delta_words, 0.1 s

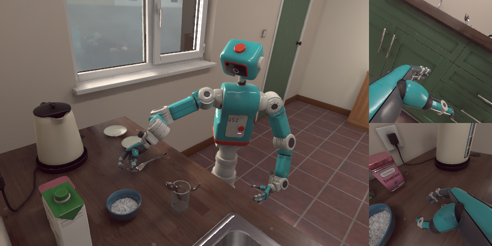R -162 510 638, -16 59 -79, -88 28 39, 31, tips 10 12 82, 16 52 82, 4 52 82, -6 26 43, -14 26 39. L 369 782 837, -99 10 9, 9 -2 100, 63, tips 10 8 81, 14 -69 82, 3 -70 83, -8 -70 80, -19 -69 68. Camera 1497, 3 46 89, 100 -6 0

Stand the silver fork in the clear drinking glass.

R left 5 down 16 away 50 tipaway 10 cw 7 tipright 6 close 3t500498500i500500501m500500501r500500500l500500500 L tipaway 0
